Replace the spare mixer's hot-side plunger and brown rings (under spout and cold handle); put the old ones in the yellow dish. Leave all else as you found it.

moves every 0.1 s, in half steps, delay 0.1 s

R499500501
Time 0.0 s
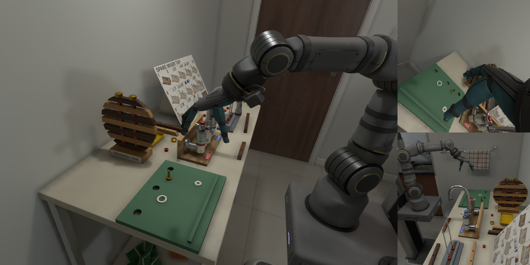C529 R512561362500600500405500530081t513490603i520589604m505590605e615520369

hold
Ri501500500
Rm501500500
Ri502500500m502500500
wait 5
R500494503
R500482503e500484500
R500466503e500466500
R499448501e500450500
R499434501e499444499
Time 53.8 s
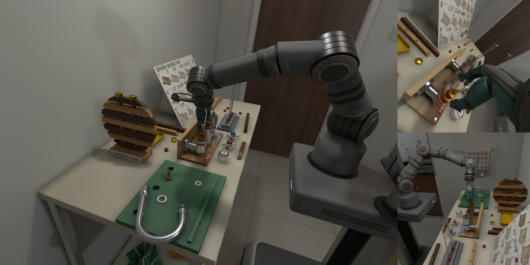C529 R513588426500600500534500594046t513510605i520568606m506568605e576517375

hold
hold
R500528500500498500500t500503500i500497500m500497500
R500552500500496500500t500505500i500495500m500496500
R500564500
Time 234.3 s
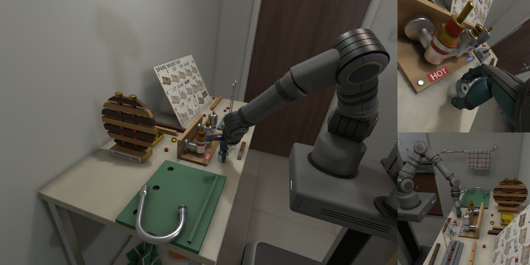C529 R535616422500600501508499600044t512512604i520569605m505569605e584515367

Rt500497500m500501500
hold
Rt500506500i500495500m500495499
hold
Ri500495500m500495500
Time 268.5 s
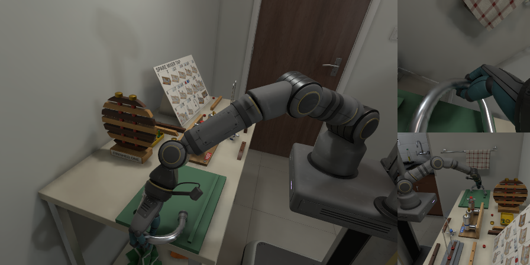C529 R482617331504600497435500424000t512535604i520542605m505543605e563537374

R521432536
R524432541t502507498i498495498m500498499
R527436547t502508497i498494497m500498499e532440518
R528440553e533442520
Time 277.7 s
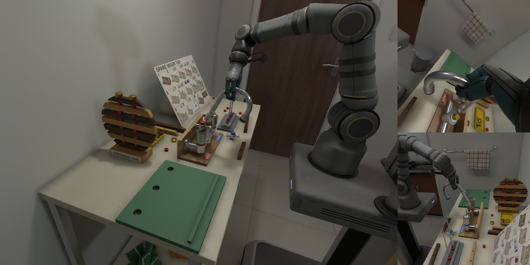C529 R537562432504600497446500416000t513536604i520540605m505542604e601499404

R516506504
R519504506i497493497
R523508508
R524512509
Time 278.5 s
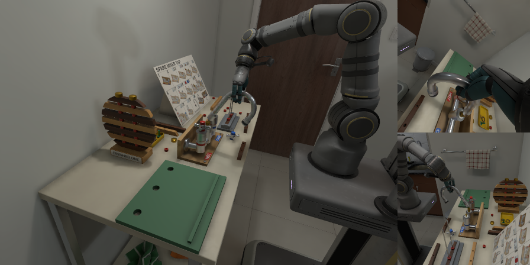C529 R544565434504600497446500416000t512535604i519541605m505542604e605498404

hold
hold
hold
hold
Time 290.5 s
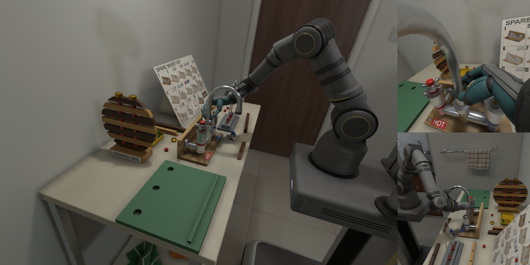C529 R519588445468561428408498540012t517527604i523550606m509552604e584511417

R500500497
R499494499
hold
hold
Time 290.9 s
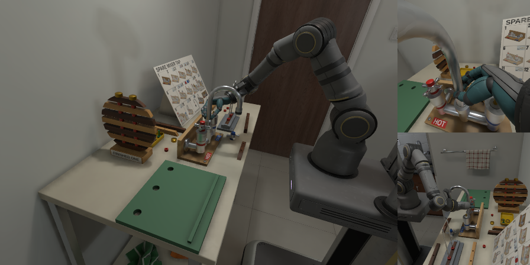C529 R519587445469562428408500540012t516527604i523550606m508552605e585510417

Rt502530486i494483493m497484493
Rt502526489i494485494m497486494
R500498500
Rt503528487i496483492
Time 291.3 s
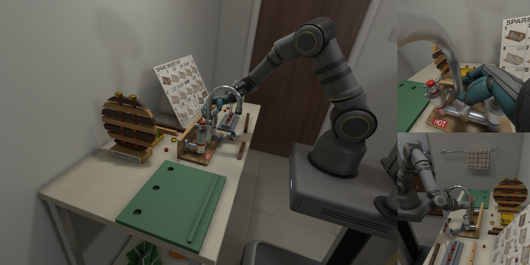C529 R519587444469562428408500540013t514526604i519551606m506552605e585510417

Rt502515495i499491497m500492497
Rt501500500i502499500m501500500
Rt501499500i502501500m501501500
R500502500t501499500i501501500m500502500
Rt500499500i500502500m500502500
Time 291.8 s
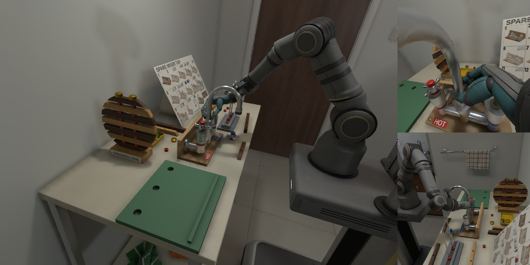C529 R519587445469562428408500540017t514524604i521553606m506554605e585510417

Rt500498500i500502500m500503500
Rt499492500i499510499m500508500
Rt499488500i500513499m500512500
Rt499491500m499509500
Ri500505500m499504500
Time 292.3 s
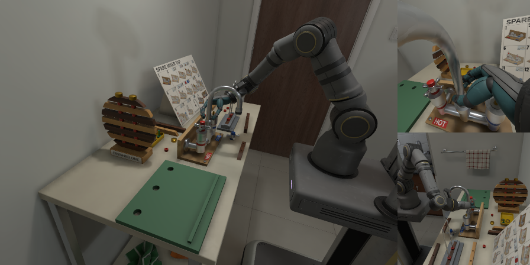C529 R519587444469562428408500540031t514518604i520561606m506562605e585510417

Ri500501500
hold
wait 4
R505490513
R514472535
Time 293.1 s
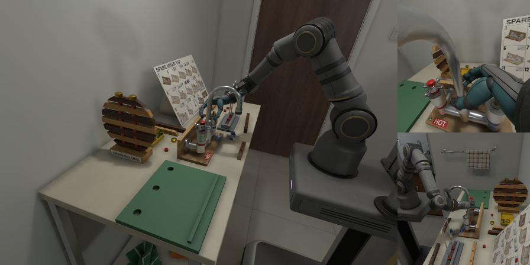C529 R519587444469562428408500540040t513513604i520566606m506566605e585510417

R519464544
hold
hold
R502496504
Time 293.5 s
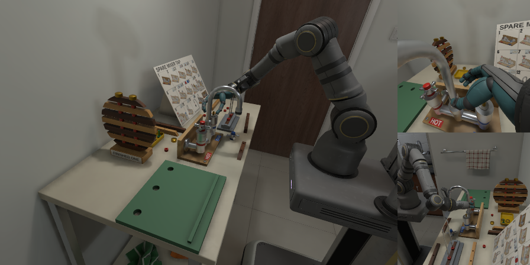C529 R522583450469562428408500540040t513513604i520566606m506566605e586509418

hold
hold
R513488507507492501500t500495500i500505500m500505500
R525480512514482502500
R532480516530466506500
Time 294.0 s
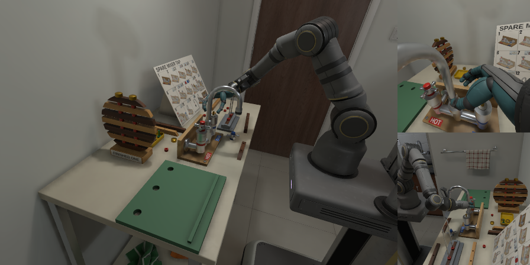C529 R523582451470563428407499538045t513511604i520568606m506568605e586509418

R535488516541452508500
R538498518550442508500
R542506519551438509500
R545510519554438509500e492508506
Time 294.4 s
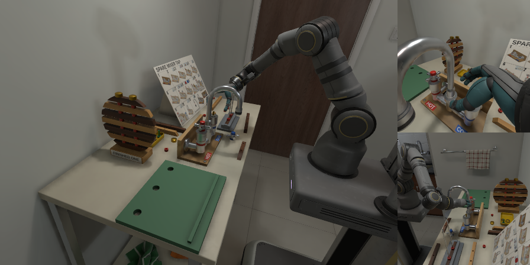C529 R529580454485577439401490511050t513508604i520571606m506571605e587509419

R545514517553436510500
R542516514554436509500
R539518514554436509500
R536520511554436509500
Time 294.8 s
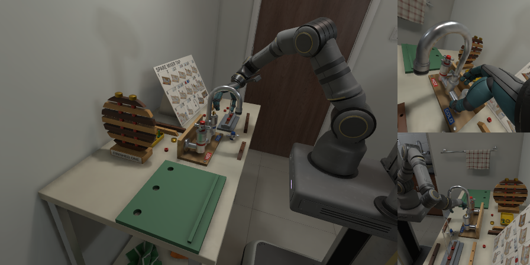C529 R537583457498592462405487472050t513508604i520571606m506571605e587510420

R536524511553438510500
R539536511549442509500
R542550514541450508500
R543574515528464504500
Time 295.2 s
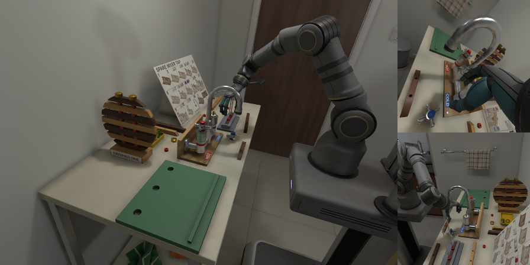C529 R544589460500600493423496436050t513508604i520571606m506571605e588508418

R542598517
R530606514e469536531
R520598510e469538531
R509568505e475530521
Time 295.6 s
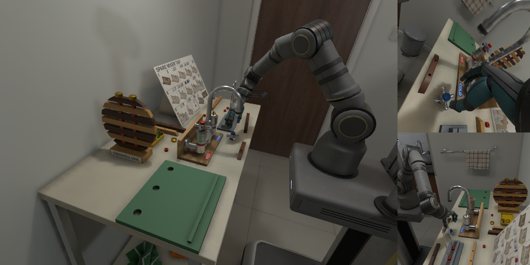C529 R549603463500600500429500430050t513508604i520571606m506571605e585512422

R504540501
hold
hold
hold
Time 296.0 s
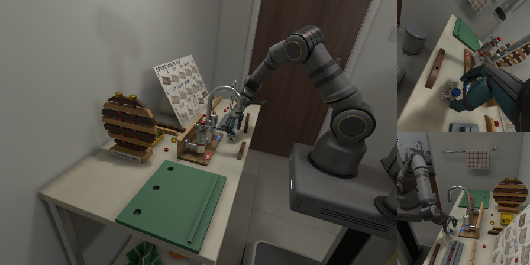C529 R550610463500600500429500430050t513508604i520571606m506571605e582516425

hold
R500522500t500505500i500496500m500495500
R500542500503502500500
R499550501i500496500
R500542503t500507499i499497499m500497499
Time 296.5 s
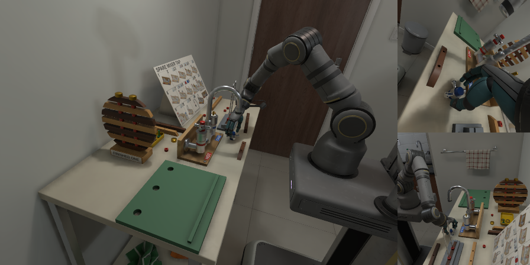C529 R550614463500600500429500430043t513512604i520567606m506567605e582517425

R500526500500500500500t500501500i500499500m500499500
R500514500
Rm500501500
hold
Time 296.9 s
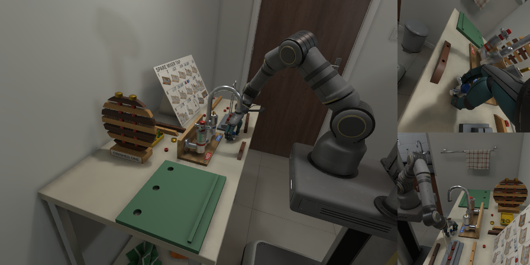C529 R550619463500600501428500430039t513514604i520566606m506565605e580519427

hold
Rt500502500i500496500m500497500
Rt500505500i500494499m500495500
hold
Rt500504500i500495500m500495500
Rt500504500i500496500m500495500
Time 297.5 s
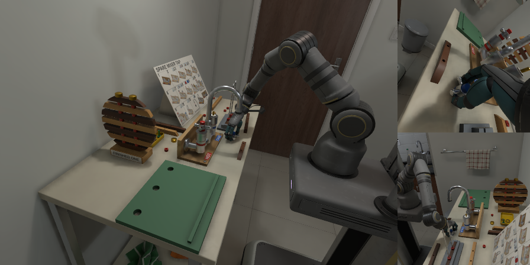C529 R550619463500600501428501430032t513517604i520561605m506562605e580520427

Ri500496500m500495500
Rt500504500i500495500m500495500
Rt500504500m500495500
Rt500504500i500496500m500495500
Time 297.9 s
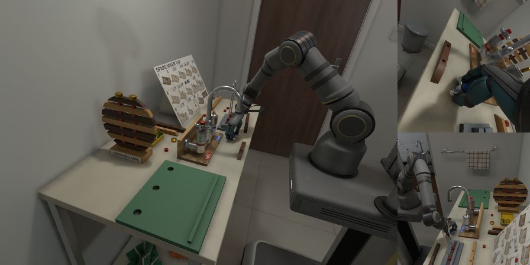C529 R550619463500600501428501430023t513521604i520556605m505556605e580520427

Rt500499500i500495500m500495500
Ri500495500m500501500
Ri500495500m500501500
Rt500502500i500498500m500499500
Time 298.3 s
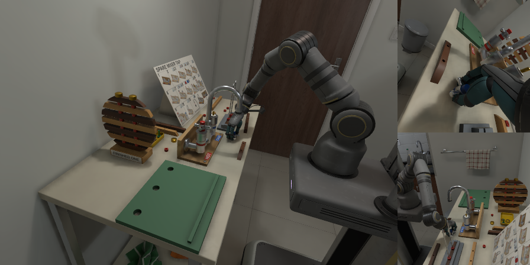C529 R550619463500600501428501430020t513520605i520552606m506553606e580519427

Rt501511498i499496499m499493498
Rt502520494i498493497m499489496
Rt502526491i498489495m499488494
R500494500
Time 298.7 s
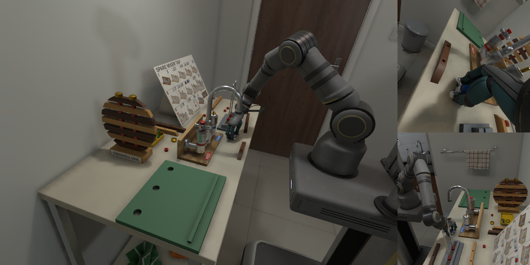C529 R550619463500600501428501430016t513522604i520550605m505551605e580520427

R500466500t502525491i498489495m499488494
R499430501i498489496
R494398500m500488495
R490378499
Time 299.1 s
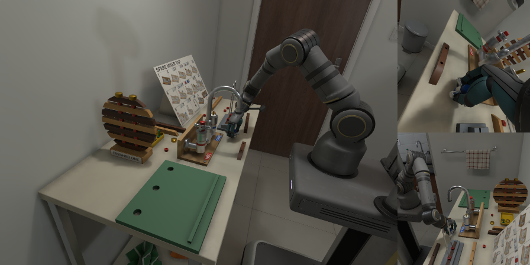C529 R550613463500600501428501430015t513523604i520549605m504551605e583515424

R480370498500502500500e534454458
R467370497500506500500e528462458
R446382497500526500500
R423400495500548500500
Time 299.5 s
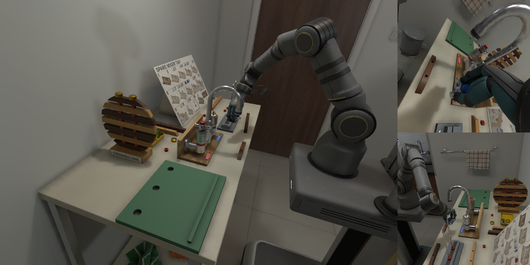C529 R547595463500600501428501431015t513523604i521549605m506551605e587509419

R401426493500564500500
R391452492499568501500
R409490493499552501500
R439520496499532501500
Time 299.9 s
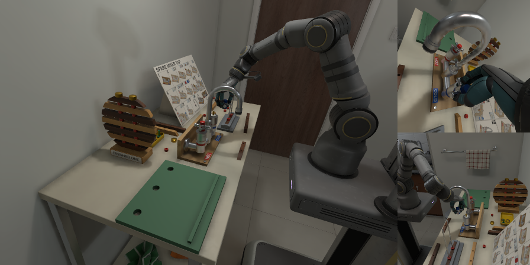C529 R533581462501600501411501455015t513523604i521549605m506551605e590505412

R469530498
R487524499
hold
R500506500
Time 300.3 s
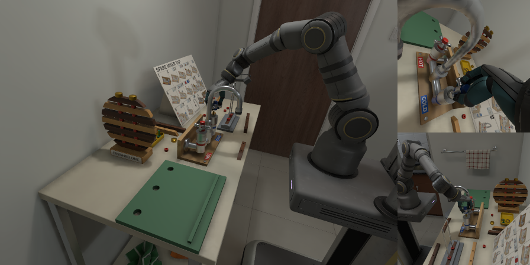C529 R525584461500600500405501468015t513523604i521549605m506551605e587507412

hold
hold
hold
R497502500
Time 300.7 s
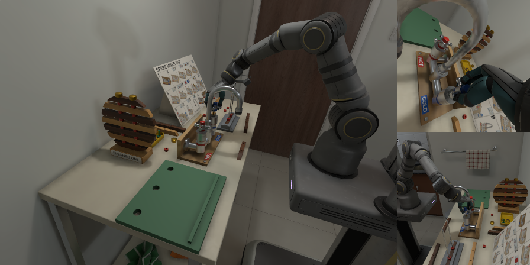C529 R525585461500600500405500468015t513523604i521549605m506551605e587507412

R497504500
R496508499
R497508500
R500510500500502500500
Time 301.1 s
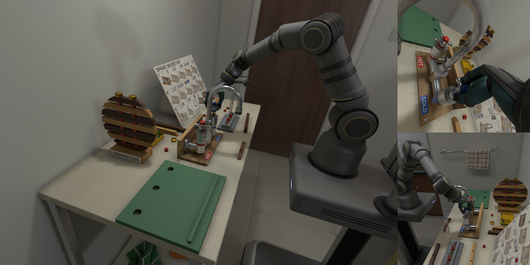C529 R525586461500600500405500468015t513523604i521549605m506551605e587507412

R500508500
hold
hold
hold
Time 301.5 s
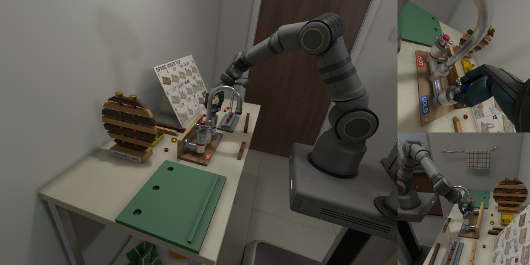C529 R525587461500600501405500469015t513522604i521549605m506551605e586507412

R499510501t503530488i496487495m498486493
R499520501t506542476i495480490m498479488
R499528501t507545472i495478489m498478487
R499526501t507546471i496477488m499477486
R499524501
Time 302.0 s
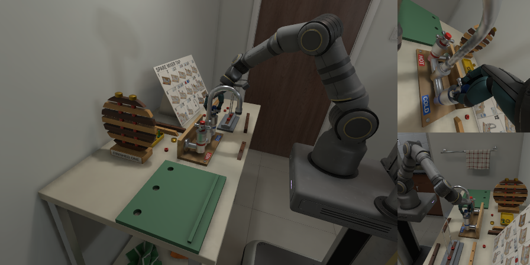C529 R525590461500600500405500469014t514524604i520549605m505550605e585508413

R500526500t505545472
R499528501
hold
R499524501
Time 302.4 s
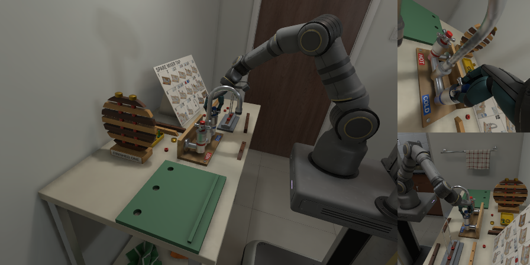C529 R525590461499600501405500469013t514524604i520549605m505550605e585508413

hold
hold
R499514501500504497500
R499506501500508497500
R499500501501510499500
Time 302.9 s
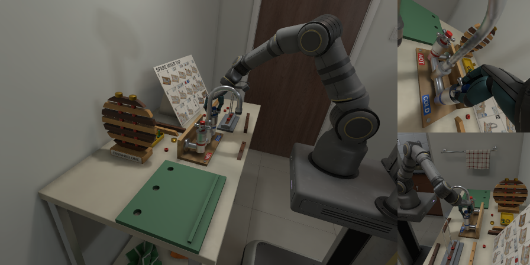C529 R525590461500600500404500471013t514524604i520549605m505550605e585508413

R499494501500510500500
R499492501
hold
hold
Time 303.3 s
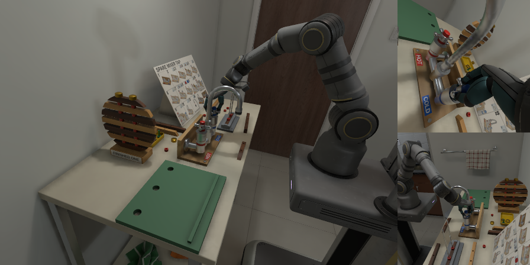C529 R525590461500600500403500474014t513524604i520549605m505551605e586507412

hold
Rt505537482i497482492m499481490
Rt501514496i499494498m500493497
Rt500499500i501500500m500501500
Ri501501500
Rt500499500i500502500m500502500
Rt500499499i500502499m500502499
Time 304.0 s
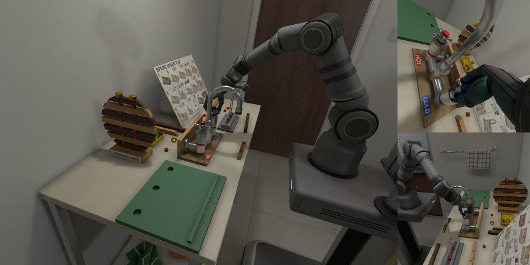C529 R525589461500600500403500475019t513520605i519551605m505552606e586507412

Rt500497499i500506499m500505499
Rt500492499i501512500m500512499
Rt500488500i500516501m499519500
Rt500486500i500518500m499524498
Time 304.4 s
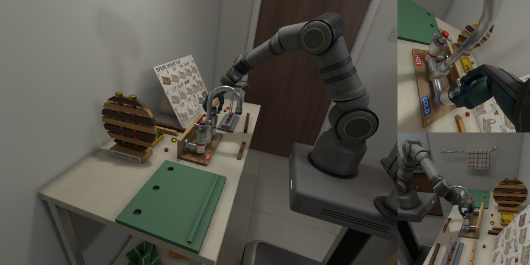C529 R524589461500600500403500475032t513515604i520559605m505561605e586507412

Rt500485500i500518500m500519499
Rt500484500i500518500m501515500
Rt500485499m501511501
Ri500509499
